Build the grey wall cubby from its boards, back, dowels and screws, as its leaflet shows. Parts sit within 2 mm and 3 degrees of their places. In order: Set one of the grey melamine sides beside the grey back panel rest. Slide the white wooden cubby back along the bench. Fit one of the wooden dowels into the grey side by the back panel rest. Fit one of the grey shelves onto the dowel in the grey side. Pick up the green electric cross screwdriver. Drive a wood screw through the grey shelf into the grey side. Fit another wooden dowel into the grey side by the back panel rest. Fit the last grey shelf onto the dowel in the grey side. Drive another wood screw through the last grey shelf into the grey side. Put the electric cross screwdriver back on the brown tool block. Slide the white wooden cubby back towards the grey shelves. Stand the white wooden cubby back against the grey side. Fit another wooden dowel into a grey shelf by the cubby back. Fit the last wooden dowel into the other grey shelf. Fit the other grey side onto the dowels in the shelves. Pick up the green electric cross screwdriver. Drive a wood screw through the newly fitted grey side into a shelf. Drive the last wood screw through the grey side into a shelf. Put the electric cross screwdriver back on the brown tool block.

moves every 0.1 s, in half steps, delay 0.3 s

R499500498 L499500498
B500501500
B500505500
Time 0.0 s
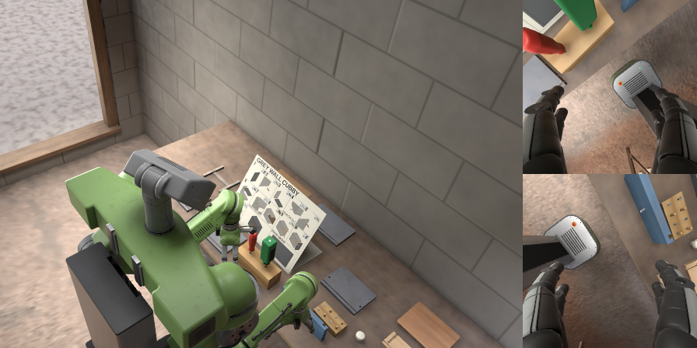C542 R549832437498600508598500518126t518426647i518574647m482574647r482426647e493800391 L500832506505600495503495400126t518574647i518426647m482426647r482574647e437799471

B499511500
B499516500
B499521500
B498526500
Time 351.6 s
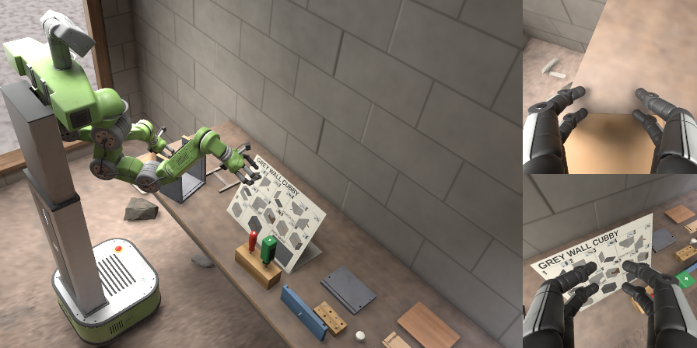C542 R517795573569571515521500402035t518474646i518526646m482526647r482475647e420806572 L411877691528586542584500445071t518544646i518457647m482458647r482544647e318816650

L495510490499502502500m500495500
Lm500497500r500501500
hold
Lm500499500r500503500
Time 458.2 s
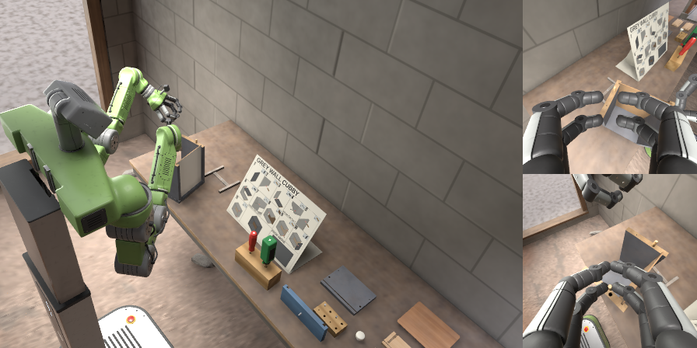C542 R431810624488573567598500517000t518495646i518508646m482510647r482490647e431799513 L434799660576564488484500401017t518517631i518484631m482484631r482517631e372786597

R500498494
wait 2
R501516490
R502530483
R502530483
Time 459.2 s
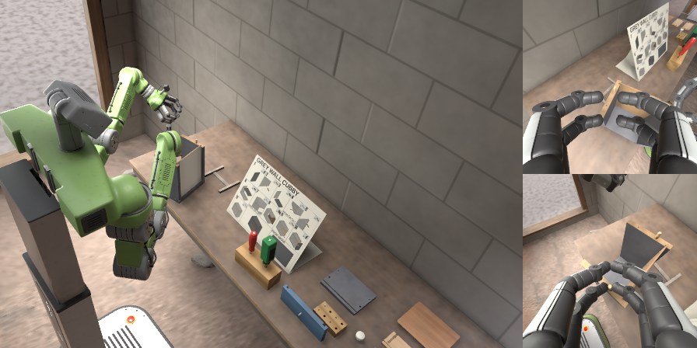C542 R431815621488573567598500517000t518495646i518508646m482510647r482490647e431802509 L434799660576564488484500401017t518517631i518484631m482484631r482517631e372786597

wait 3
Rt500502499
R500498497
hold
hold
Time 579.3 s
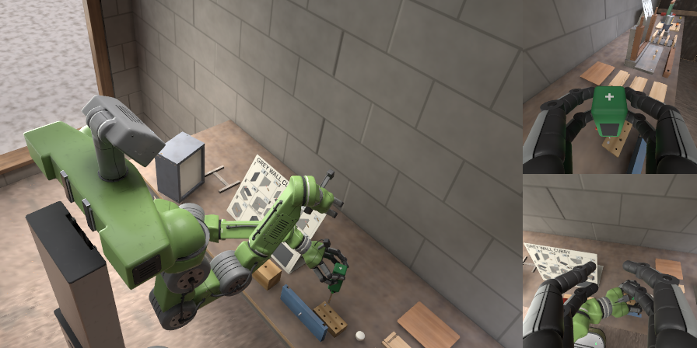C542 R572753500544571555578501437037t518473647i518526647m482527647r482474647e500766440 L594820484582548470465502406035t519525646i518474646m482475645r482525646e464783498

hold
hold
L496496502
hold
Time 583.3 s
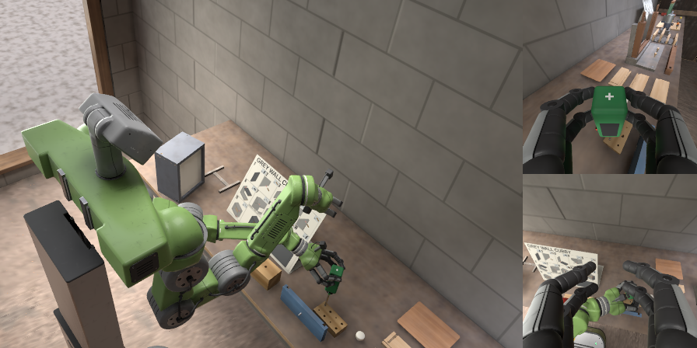C542 R571753500544571555578500437037t518473647i518526647m482527647r482474647e499766439 L592826485583547471465502406035t519525646i518474646m482475645r482526646e464784499

Lt499464481m500550467
hold
hold
hold
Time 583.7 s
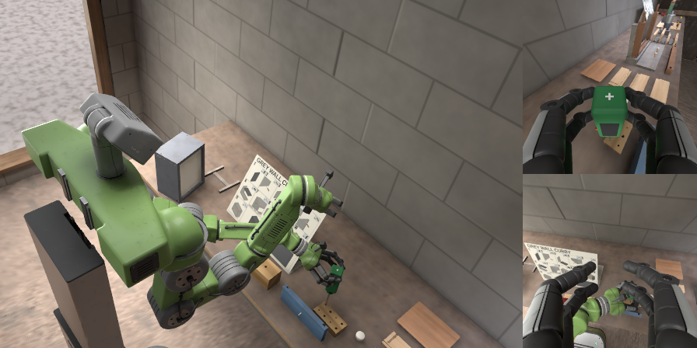C542 R571753501544571555578500437037t518473647i518526647m482527647r482474647e499766439 L592826486583547471465502406035t519525646i518474646m482475645r482525646e464784499

hold
hold
hold
hold
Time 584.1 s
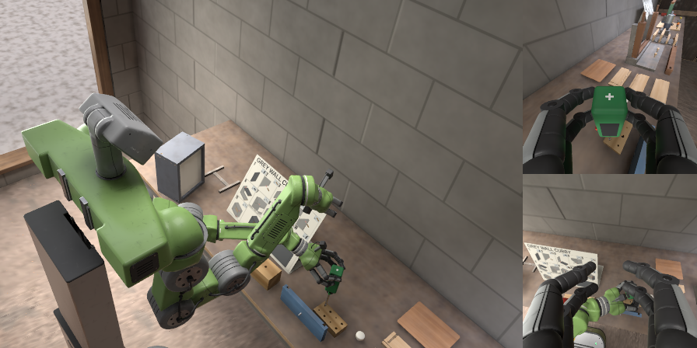C542 R571753500544571555578500437037t518473647i518526647m482527647r482474647e499766439 L592826485583547471466502406035t519525646i518474646m482475645r482525646e464784499

L494502500
L494484500
L494462500
L497442500
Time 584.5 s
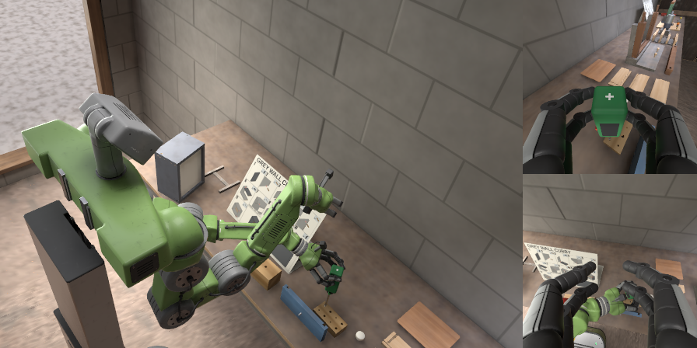C542 R571753501544571555578500437037t518473647i518526647m482527647r482474647e499766439 L592826485583547470465502406035t519525646i518474646m482475645r482525646e464784499

L496440499
L494440500
L494446500
L497466500
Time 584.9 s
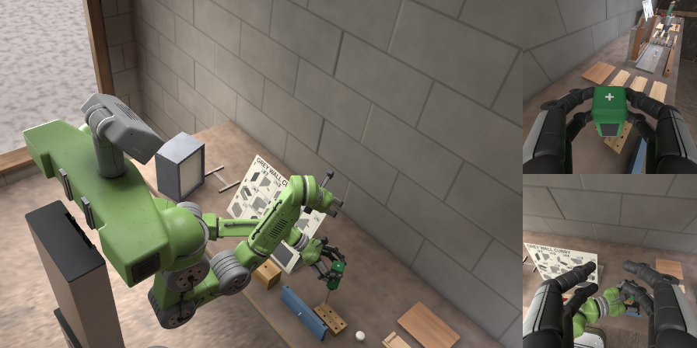C542 R572753501544571555578501437037t518473647i518526647m482527647r482474647e499766439 L592818486583548471465502406035t519525646i518474646m482475645r482525646e463783499

L497486500
hold
hold
hold
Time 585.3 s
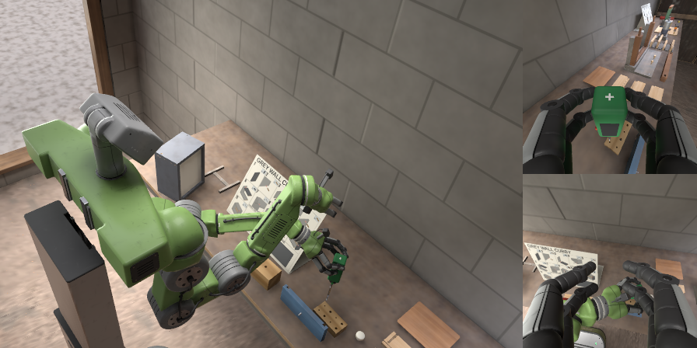C542 R571753501544571555578500437037t518473647i518526647m482527647r482474647e499766439 L592809486583548471465502406035t519525646i518474646m482475645r482525646e462781499

hold
L467476535500494500500
L439458574499488502500
L423448595499486502500
L419444602497484503500
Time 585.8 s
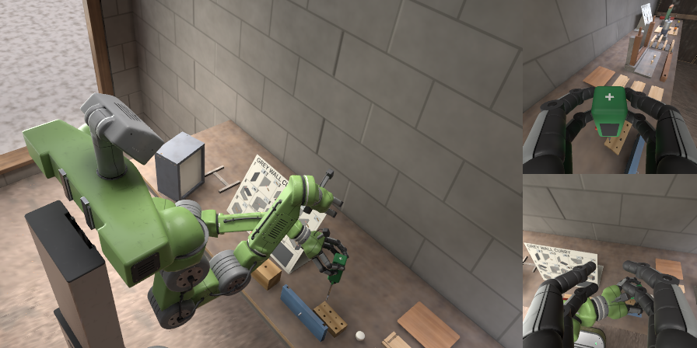C542 R572753501544571555578500437037t518473647i518526647m482527647r482474647e499766439 L592810486583548470465502406035t519525646i518474646m482475645r482525646e462781499

L415442607499482504500
L414440608499482504500e449506522
L410436613500480506500e453502523
L406434614500478506500e459496526
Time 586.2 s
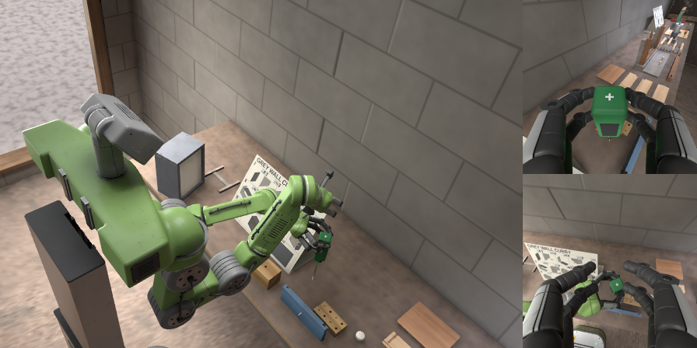C542 R571753501544571555578501437037t518473647i518526647m482527647r482474647e499766439 L577800504585549479475501403035t518525646i518474646m482475645r482525646e449785504

L403432617499476507500e465488525
L405434613501476508500
L413438597501476508500
L425448580501476508500
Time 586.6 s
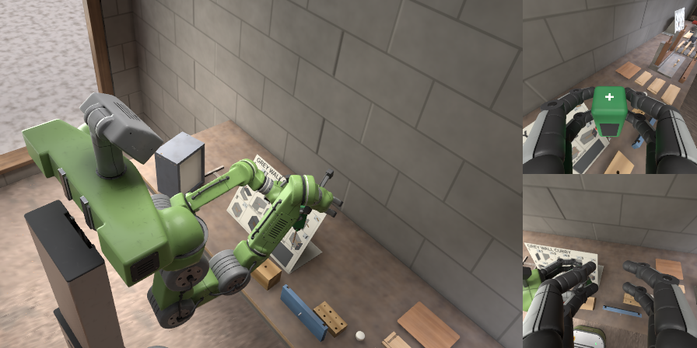C542 R571753501544571555578501437037t518473647i518526647m482527647r482474647e499766439 L558787529585551491490500400035t518525646i518474646m482475645r482525646e438785509

L439456561502478510500
L449462546503482508500
L457468531503482508500
L461474524501482508500
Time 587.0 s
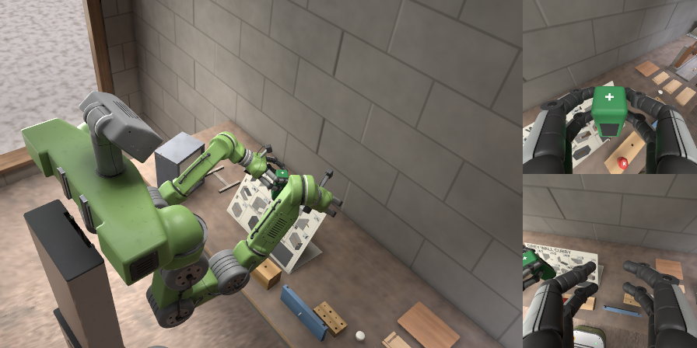C542 R571753501544571555578500437037t518473647i518526647m482527647r482474647e499766439 L539774551583556506508499400035t518525646i518474646m482475645r482525646e432781513

L462476520501484508500
L462478517502486507500
L459478520500484506500e500496506
L454476526499484507500e502494510
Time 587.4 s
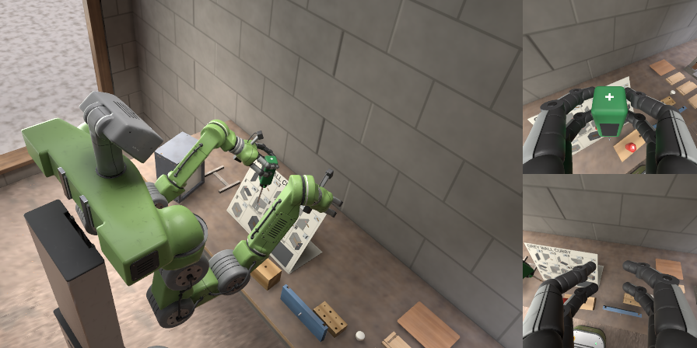C542 R571753501544571555578500437037t518473647i518526647m482527647r482474647e499766439 L530768559577561518521502402035t518525646i518474646m482475645r482525646e431778514

L447472534498484506500e504492517
L441468544498482506500e502488523
L432466554495482506500e504484530
Re500500500 L425460562493482505500e503482539
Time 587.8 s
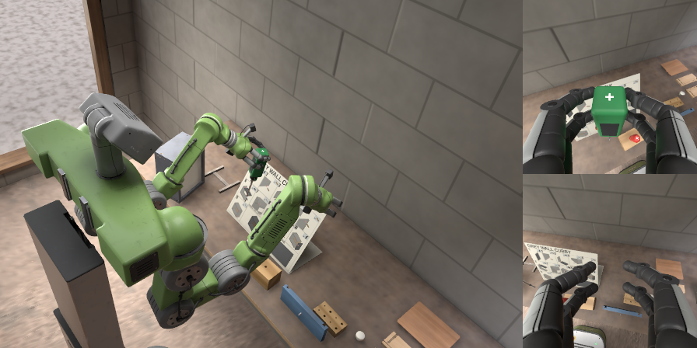C542 R571753501544571555578500437037t518473647i518526647m482527647r482474647e499766439 L521764564572564526532503405035t518525646i518474646m482475645r482525646e430776514

L420460571495482506500e497474543
L424460569495482506500e495470543
L452474543e498480530
L481492513499496502500
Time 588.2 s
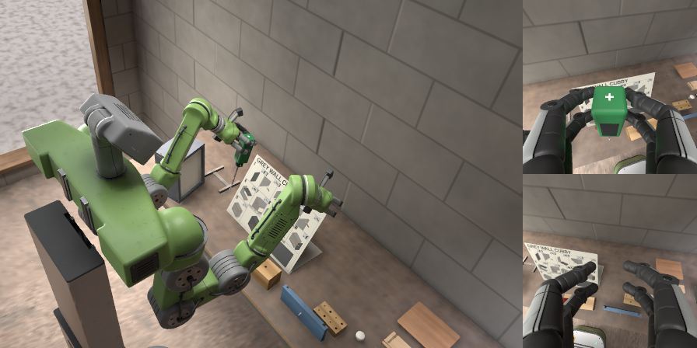C542 R571753501544571555578500437037t518473647i518526647m482527647r482474647e499766439 L507757576566568533544501410035t518525646i518474646m482475645r482525646e430774521

hold
hold
hold
hold
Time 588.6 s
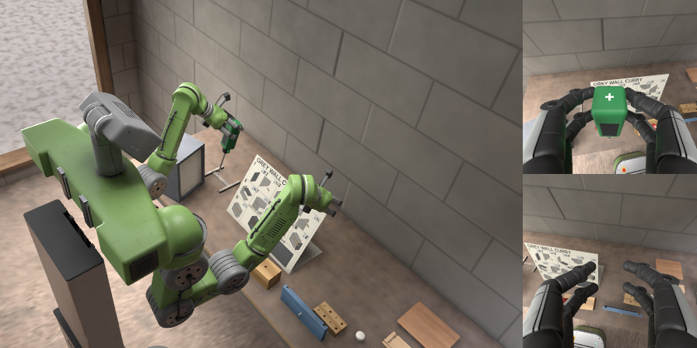C542 R571753501544571555578500437037t518473647i518526647m482527647r482474647e499766439 L496752586561570536551499414035t518525646i518474646m482475645r482525646e429769526

hold
L500498497
hold
hold
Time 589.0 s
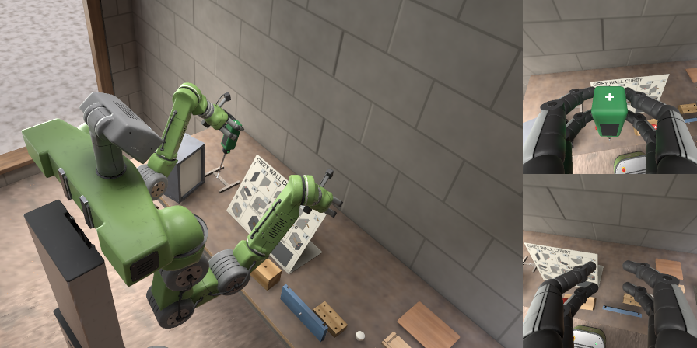C542 R571753501544571555578500437037t518473647i518526647m482527647r482474647e499766439 L496752586561570537552500414035t518525646i518474646m482475645r482525646e429769526

hold
B499503500
B498512500
B496525500
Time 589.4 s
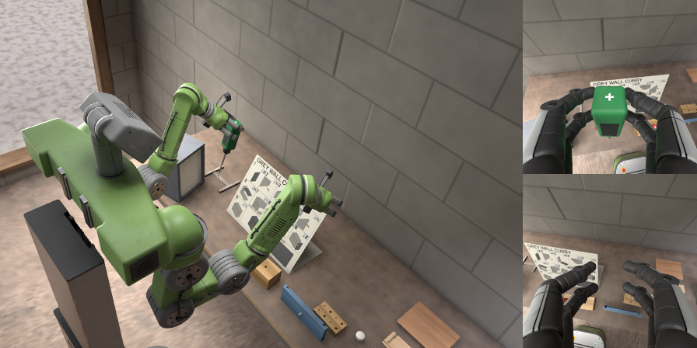C542 R571753501544571555578500437037t518473647i518526647m482527647r482474647e499766439 L497752586561570537552500414035t518525646i518474646m482475645r482525646e429770526

B493537500
B491546500
B490552500
B489554500
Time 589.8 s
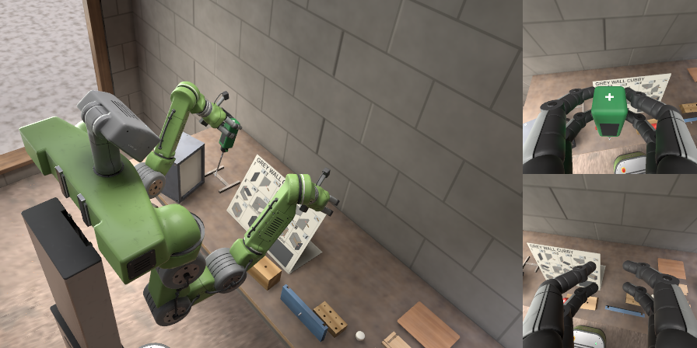C542 R567754504544571556578501437037t518473647i518526647m482527647r482474647e495766443 L493752588561570537552501414035t518525646i518474646m482475645r482525646e425770530

B489553500
B491548500
B493541499
B494530499
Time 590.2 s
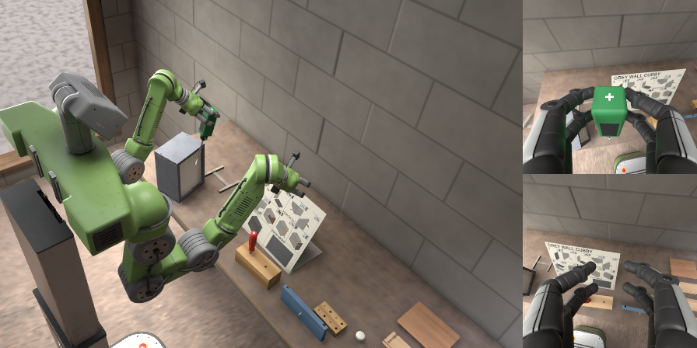C542 R546752520544571555578500437037t518473647i518526647m482527647r482474647e477765456 L471752605561570536552499414035t518525646i518474646m482475645r482525646e407770543

B496519500
hold
hold
hold
